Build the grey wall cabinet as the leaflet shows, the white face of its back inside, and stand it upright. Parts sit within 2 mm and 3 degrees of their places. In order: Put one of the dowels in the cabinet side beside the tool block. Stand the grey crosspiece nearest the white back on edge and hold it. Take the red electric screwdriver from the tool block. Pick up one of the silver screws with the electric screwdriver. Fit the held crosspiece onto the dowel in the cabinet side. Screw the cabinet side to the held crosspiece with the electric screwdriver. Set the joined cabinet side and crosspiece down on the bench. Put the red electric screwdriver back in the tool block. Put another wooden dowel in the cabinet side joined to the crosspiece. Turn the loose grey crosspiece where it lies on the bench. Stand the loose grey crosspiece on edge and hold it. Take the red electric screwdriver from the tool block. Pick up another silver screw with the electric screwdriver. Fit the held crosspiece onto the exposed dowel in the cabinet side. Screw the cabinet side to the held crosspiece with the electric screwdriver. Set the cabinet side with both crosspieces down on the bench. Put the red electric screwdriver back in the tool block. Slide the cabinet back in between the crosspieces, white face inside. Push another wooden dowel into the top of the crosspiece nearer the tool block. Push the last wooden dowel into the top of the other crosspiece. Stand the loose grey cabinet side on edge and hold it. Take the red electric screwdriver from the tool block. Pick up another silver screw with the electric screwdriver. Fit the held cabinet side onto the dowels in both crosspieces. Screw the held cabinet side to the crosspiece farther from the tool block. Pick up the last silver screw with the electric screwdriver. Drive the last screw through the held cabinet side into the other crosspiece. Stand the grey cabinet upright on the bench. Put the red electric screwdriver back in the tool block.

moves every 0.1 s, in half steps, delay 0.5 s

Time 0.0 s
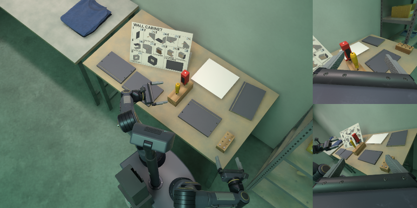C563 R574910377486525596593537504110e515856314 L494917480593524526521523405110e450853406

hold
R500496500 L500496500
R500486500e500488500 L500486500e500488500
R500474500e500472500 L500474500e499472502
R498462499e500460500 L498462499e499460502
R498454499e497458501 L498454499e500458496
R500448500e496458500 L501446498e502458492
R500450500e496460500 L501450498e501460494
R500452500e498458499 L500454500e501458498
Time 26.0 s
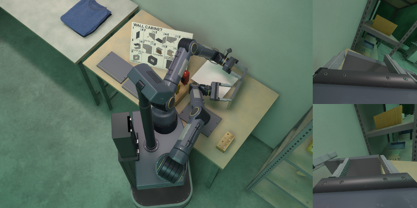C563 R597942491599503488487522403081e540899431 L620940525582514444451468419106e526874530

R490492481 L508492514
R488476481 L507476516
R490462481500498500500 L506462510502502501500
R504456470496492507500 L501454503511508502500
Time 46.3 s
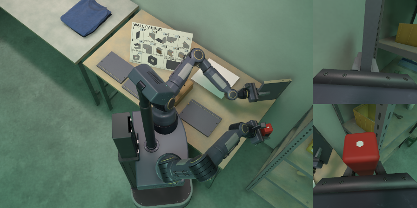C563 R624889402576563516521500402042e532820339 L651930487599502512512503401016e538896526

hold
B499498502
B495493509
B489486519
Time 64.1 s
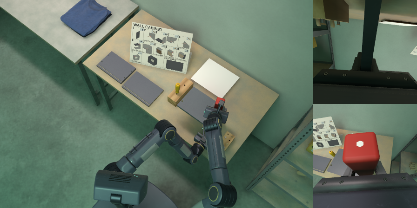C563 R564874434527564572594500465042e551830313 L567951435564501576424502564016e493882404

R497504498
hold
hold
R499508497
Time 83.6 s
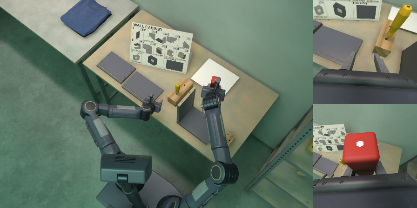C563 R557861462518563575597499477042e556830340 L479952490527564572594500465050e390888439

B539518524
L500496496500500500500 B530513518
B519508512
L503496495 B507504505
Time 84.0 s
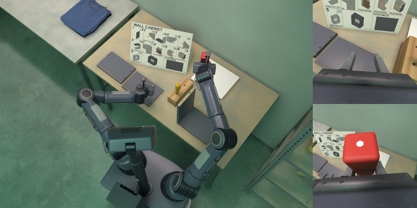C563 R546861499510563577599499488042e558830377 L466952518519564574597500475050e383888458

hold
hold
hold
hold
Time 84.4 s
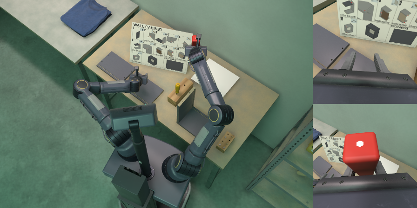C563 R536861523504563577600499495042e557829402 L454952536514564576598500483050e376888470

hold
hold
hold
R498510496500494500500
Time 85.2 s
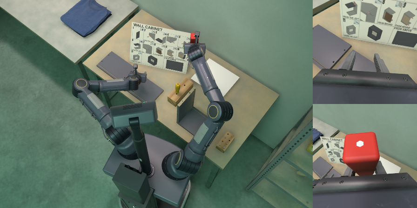C563 R535861526503563577600499496042e557830405 L453952538513564576599500483050e375888471

R477606491501444503500
R475608490501444503500
R477604489501444503500
R477606489500442500500
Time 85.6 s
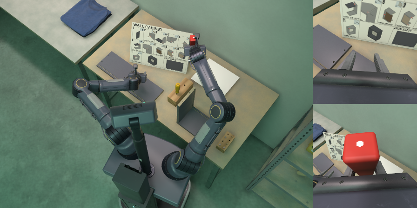C563 R533867525495563577600499508042e561832405 L453952538513564576599500483050e375888471

R479606488500444500500
R478606487502446501500
R482600487502452501500
R487582490500468500500
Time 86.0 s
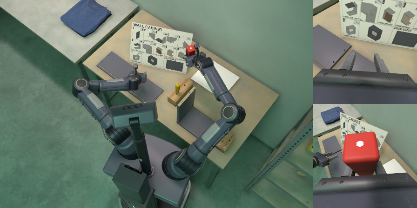C563 R528890524465564569589500545042e576848411 L453952538513564576599500483050e375888471

R493564492500482500500e492544518
R497544494e495526513
R499524497
R501508498
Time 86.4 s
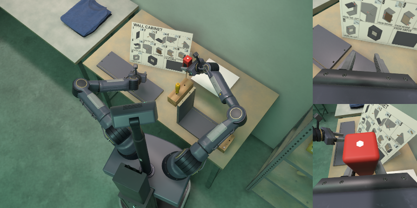C563 R523914523440563549563500578042e585876420 L453952538513564576599500483050e375888471

hold
hold
hold
R500496496
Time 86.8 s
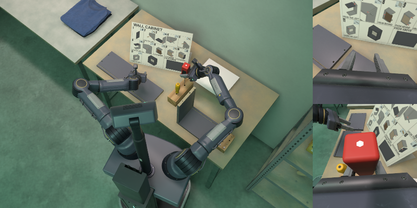C563 R521930521432563538549500587042e584889424 L453952538513564576599500483050e375888471

R500498496500498500500
R502504497
R503510499
R503516499501500498500
R501520498
R500520496
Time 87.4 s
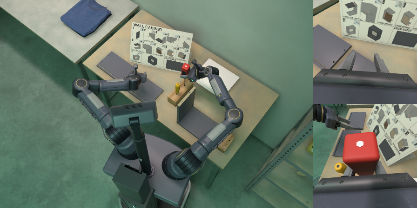C563 R521931521433563538549500587042e584889424 L453952538513564576599500483050e375888471

R502520497
R502520497
R501518498
R501512498
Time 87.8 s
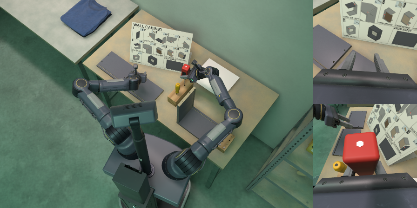C563 R522934522432564537549500587042e584891425 L453952538513564576599500483050e375888471

R502506497
hold
R499498497
hold
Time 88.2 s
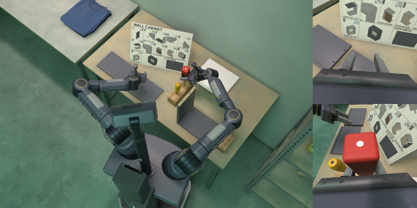C563 R522939522433564538549500587042e584894425 L453952538513564576599500483050e375888471

hold
R502500497
R502506497
R502514497
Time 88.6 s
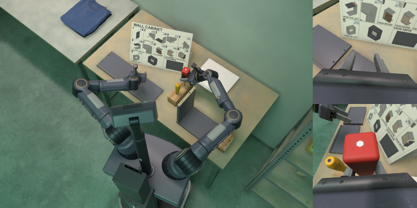C563 R522941522433564538549500587042e584895425 L453952538513564576599500483050e375888471

R501520498
R501524498
R499526497
R500518496500500500500
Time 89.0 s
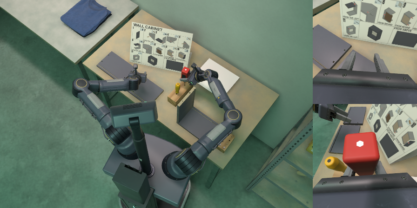C563 R522942522433564538549500587042e584896425 L453952538513564576599500483050e375888471

R500510496500500500528
R499504497
hold
hold
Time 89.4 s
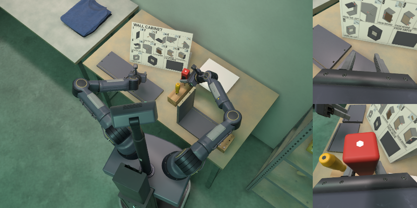C563 R522946522433564537549500587042e584899425 L453952538513564576599500483050e375888471

hold
hold
hold
hold
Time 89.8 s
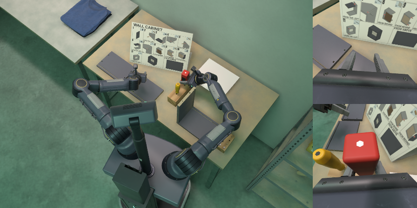C563 R522950522433564538549500587042e583901425 L453952538513564576599500483050e375888471

R508496493
R520490486
R536482477
R552480470
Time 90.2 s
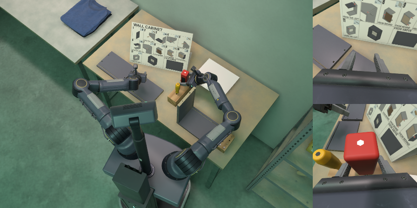C563 R522950522433564537549500587070e583901425 L453952538513564576599500483050e375888471

R562486464495504497500
R565496459489510491460e529464461 Le502500501
R566514457480520486460e523448465
R566534457474530480460
R566548455468536475460
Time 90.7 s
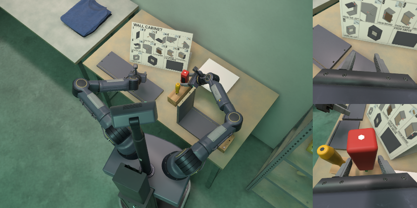C563 R526948519433564537549500587070e586900422 L453952538513564576599500483050e375888471

R568554454466542471473
R574552453469546470500
R579544451475550472500
R585538450480554470500
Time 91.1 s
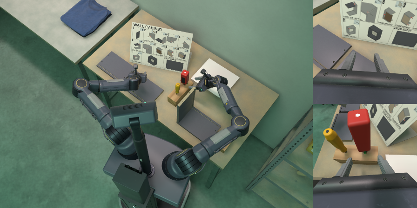C563 R540948511440571537556504583061e592892414 L453952538513564576599500483050e375888471

R587530449486554469500
R593522447492556470500
R593514447498558471500
R595506444505560471500
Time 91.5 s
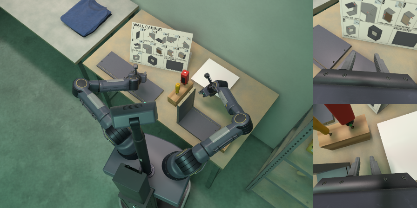C563 R554959502466588533579507561020e592878412 L453952538513564576599500483050e375888471

R595498444512558472500
R588492444517554475500
R577488447521550480500e475474504
R573484443526548483500e518494473
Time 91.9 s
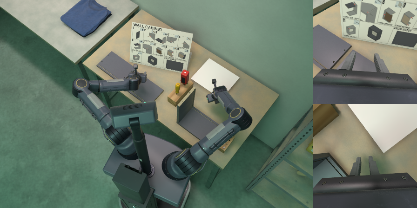C563 R573966491500595530597493524020e586863412 L453952538513564576599500483050e375888471

R571478437534548485500e550508446
R568470435544550488500e556510431
R560464428551550495500
R548464426556546500500
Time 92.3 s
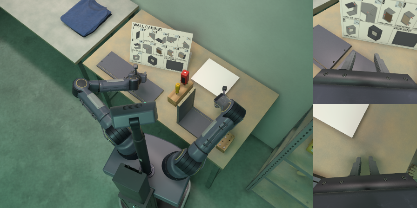C563 R593966480531590531595473482020e575851415 L453952538513564576599500483050e375888471

R532470437548536505500
R517480459532522505500
R508490482515510502500
hold
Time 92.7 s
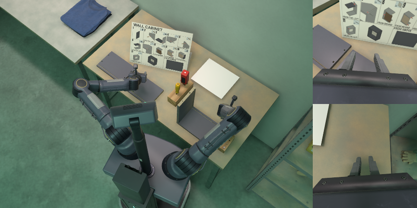C563 R609962467553577536578473443020e582850404 L453952538513564576599500483050e375888471

hold
hold
hold
hold
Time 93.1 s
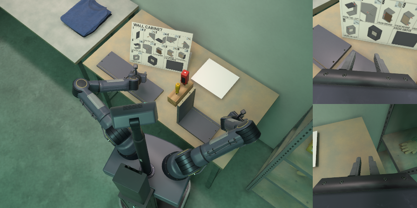C563 R616955454562565544559498420020e590851388 L453952538513564576599500483050e375888471

R498500499
hold
R498500499
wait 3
B493502500
B480506500
B465510499
B454513499
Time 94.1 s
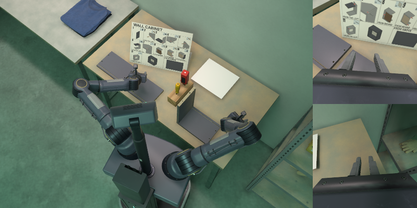C563 R616956453562564545558500419020e591851387 L453952538513564576599500483050e375888471

B452514499
B455513499
B465510499
B480505500
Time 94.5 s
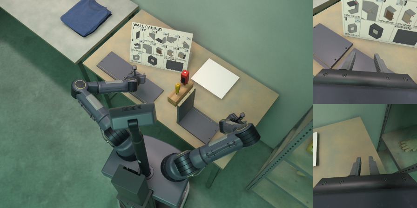C563 R613956450562564545558500419020e588851384 L450952534513564576599500483050e373888469

hold
hold
hold
hold
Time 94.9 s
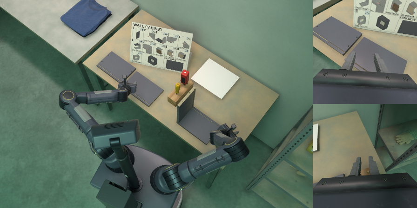C563 R599955432563564545558500419020e575851368 L436952517513564576599500483050e360888453

hold
hold
hold
hold
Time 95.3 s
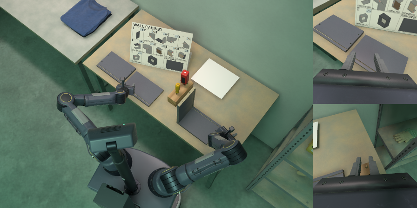C563 R598956431562564544558500419020e572851364 L435952516513564576599500483050e357888449

R501498498498486503500
R501500498497476505500
R501516494498482503500
R499532497
R498532499
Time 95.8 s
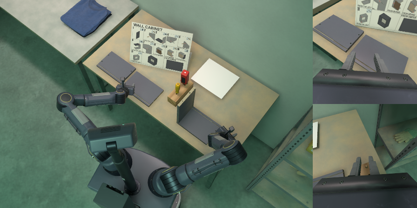C563 R597956430562564545558500419020e572851364 L435952515513564576599500483050e357888449

R498520499
R499510497
hold
hold
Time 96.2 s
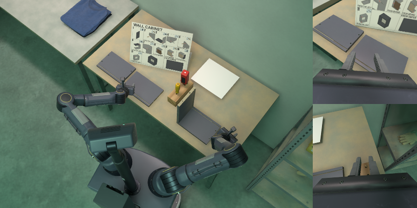C563 R598957430556566550567500426020e573851361 L435952515513564576599500483050e357888449

hold
hold
R498502499
R500508500
